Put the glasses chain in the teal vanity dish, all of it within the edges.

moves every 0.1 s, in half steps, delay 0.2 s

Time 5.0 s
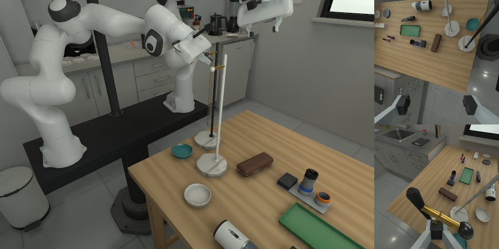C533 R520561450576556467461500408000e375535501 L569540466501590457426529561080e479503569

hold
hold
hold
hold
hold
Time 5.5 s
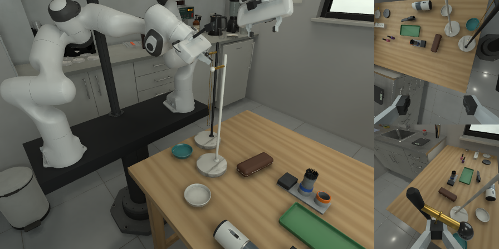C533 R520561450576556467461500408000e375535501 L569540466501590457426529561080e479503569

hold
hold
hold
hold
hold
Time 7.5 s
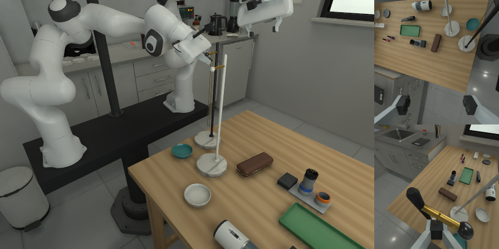C533 R520561450576556467461500408000e375535501 L569540466501590457426529561080e479503569

hold
R496498507
R490492513
R486480515
R487468513e482508510
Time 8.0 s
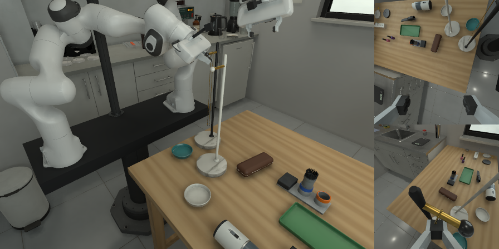C533 R519560451576556467461500408000e374535502 L569540466500590457426529561080e479503569

R493454508502500501500e487506506
R496444502
R498438492502500508500
R499440486505500515500
R493446473509502517500
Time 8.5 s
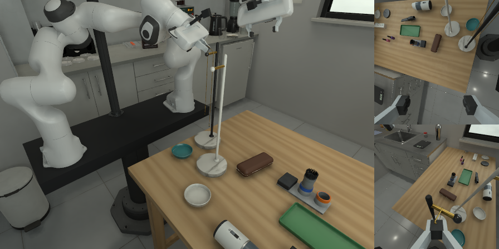C533 R517549453576557468461500408000e370536503 L569540466500590457426529561080e479503569

R483454462509500517500
R472466458509500517500
R463480457509500520500
R455494459508500521500e487480483
R447508459508502521500e487486487
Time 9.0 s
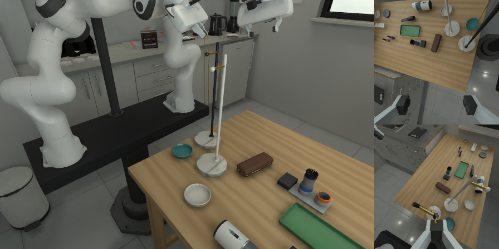C533 R512536443565571472460500408000e371528497 L569540466500590457426529561080e479503569

R445526463510502522500e485486486
R447538464511502525500e489486487
R457544470509500524500e495488488
R466546480510500522500e500490488
R472542484508502518500
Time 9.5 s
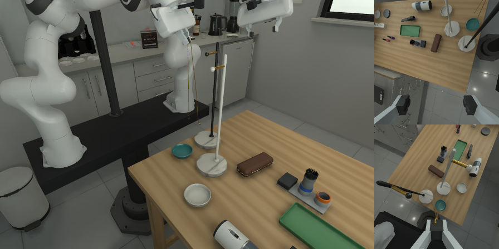C533 R498542433548585479460500408000e367523492 L569540466500590457426529561080e479503569

R480536486505502515500
R486528492505500512500
R490520494504500509500
R495514497503500507500
R498508499
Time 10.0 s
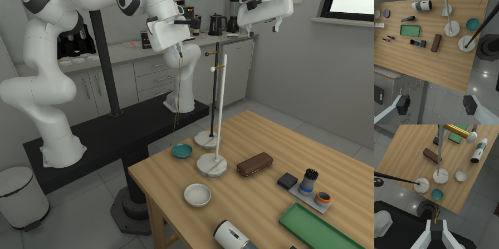C533 R492552429535592485459500409000e367521490 L569540466501590457426529561080e479503569

hold
hold
hold
hold
hold
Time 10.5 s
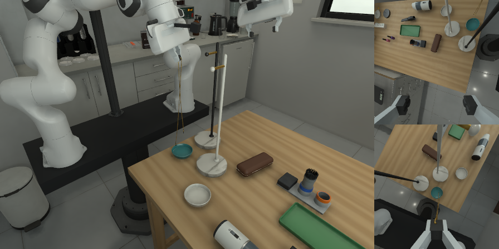C533 R491553429533593485459500409000e367521489 L569540466501590457426529561080e479503569

hold
hold
hold
hold
hold
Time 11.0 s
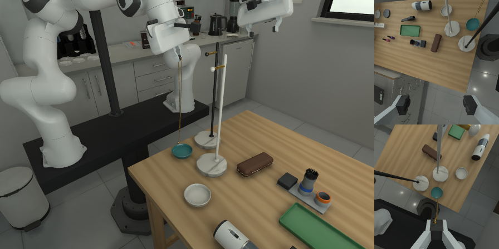C533 R491553429533593485459500409000e367521489 L569540466501590457426529561080e479503569

hold
hold
hold
hold
hold
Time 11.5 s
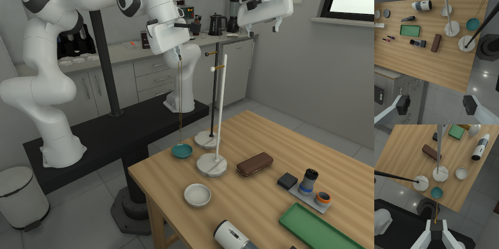C533 R491553429533593485459500409000e367521489 L569540466501590457426529561080e479503569

hold
hold
hold
hold
hold
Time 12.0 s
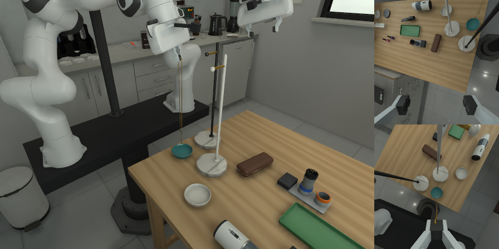C533 R491553429533593485459500409000e367521489 L569540466501590457426529561080e479503569

hold
hold
hold
hold
hold
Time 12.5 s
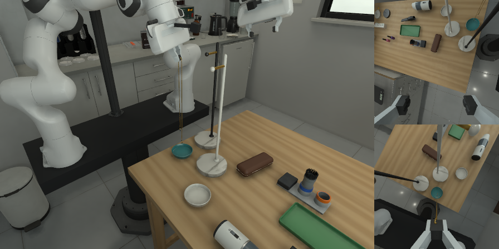C533 R491553429533593485459500409000e367521489 L569540466501590457426529561080e479503569

hold
hold
hold
hold
hold
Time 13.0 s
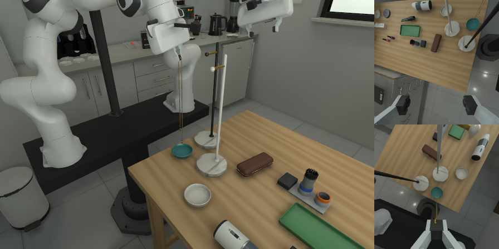C533 R491553429533593485459500409000e367521489 L569540466501590457426529561080e479503569

hold
hold
hold
hold
hold
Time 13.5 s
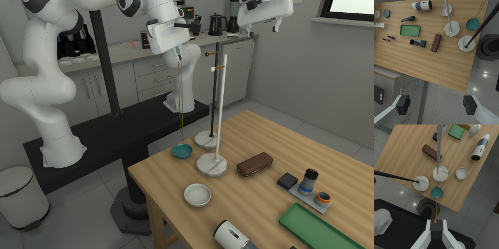C533 R491553429533593485459500409000e367521489 L569540466501590457426529561080e479503569

hold
hold
hold
R496504502
R495512504
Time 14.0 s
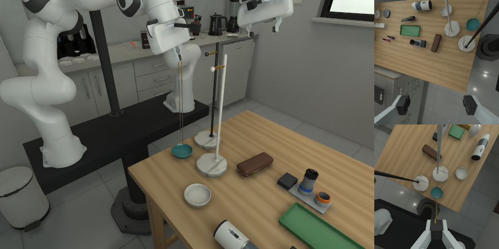C533 R491553429533593485459500409000e367521489 L569540466501590457426529561080e479503569

R494524499
R495538492
R502550489e509506505
R511556493
R513560501
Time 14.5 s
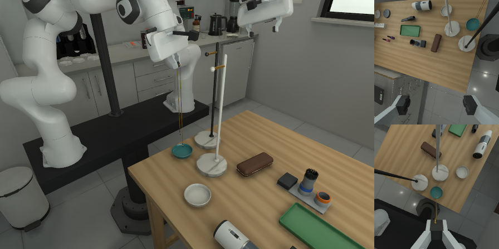C533 R490560428533593486459500409000e366521490 L569539466501590457426529561080e479503569

R509562508
R502562513
R496562511e501510510
R491560507
R489562498
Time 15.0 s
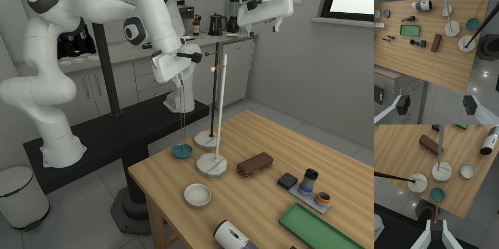C533 R492577430533593486459500409000e369522490 L569540466501590457426529561080e479503569

R492564493
R500562493e518502497
R504562498
R503564499
R500564500
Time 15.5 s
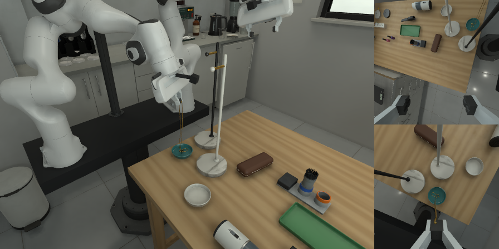C533 R491595429533593485459500409000e372523491 L569540466501590457426529561080e479503569

R500562500
R499562502e528506496
R500564500e532508498
R500564500
R500562500
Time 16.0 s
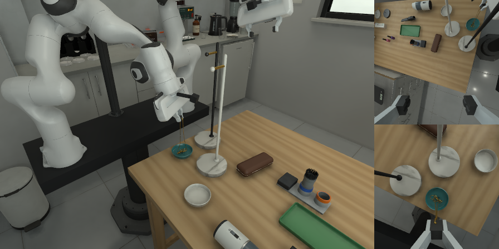C533 R491613429533593485459500409000e379523489 L569540466501590457426530561080e479503569

R499562502
R499564502
R500562500
R500560500
R500554500
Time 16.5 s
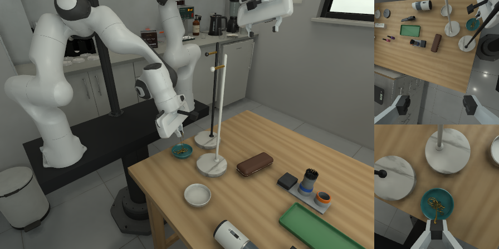C533 R491631429533593485459500409000e389526487 L569540466501590457426530561080e479503569

R500544500
R500530500
R498518499
R500508500
hold
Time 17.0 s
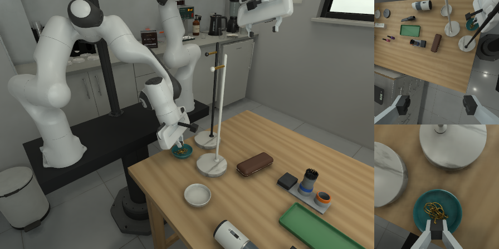C533 R491643429533593485459500409000e397532487 L569540466501590457426529561080e479503569

hold
hold
R500500500500500500530
hold
hold
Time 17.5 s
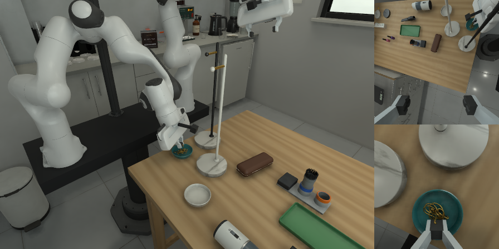C533 R491644429533593485459500409000e398532487 L569540466501590457426529561080e479503569

hold
hold
hold
hold
hold
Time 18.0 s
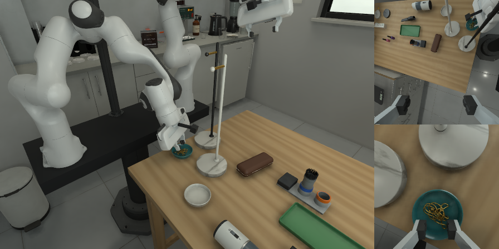C533 R491644429533593485459500409030e398532487 L569540466501590457426529561080e479503569

R500496500
R500490500
R499478502
R499464502
R497450501
R496436500
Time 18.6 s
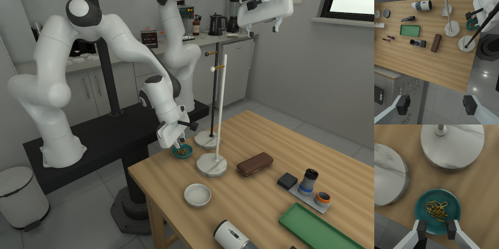C533 R491640429533593486459500409030e396531487 L569540466500590457426529561080e479503569

R496426502
R495424501
R495432501
R495446501e462496513
R498460503e474502512
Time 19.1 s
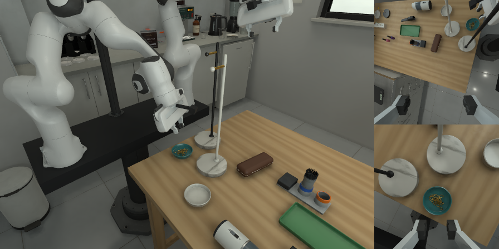C533 R490621429533593486459500409030e384523486 L569540466500590457426529561080e479503568

R499474502
R500486500
hold
hold
hold
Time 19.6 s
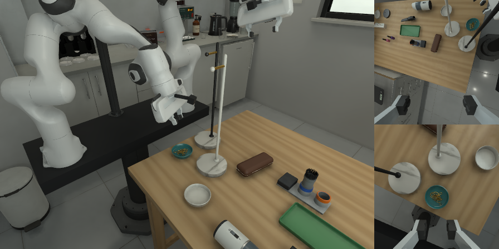C533 R489613430533593485459500409030e378522488 L569540466500590457426529561080e479503569

hold
R500500500
hold
hold
hold
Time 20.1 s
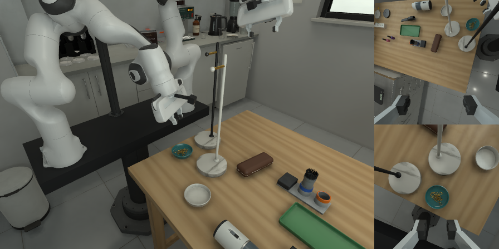C533 R489613430533593485459500409030e378522488 L569540466501590457426529561080e479503569

hold
hold
hold
hold
hold
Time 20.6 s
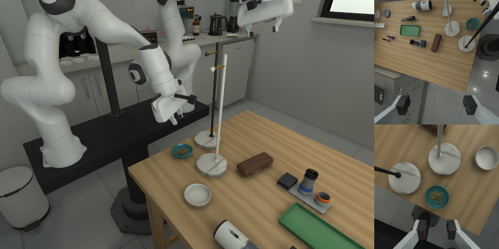C533 R489613430533593485459500409030e378522488 L569540466501590457426529561080e479503569

done
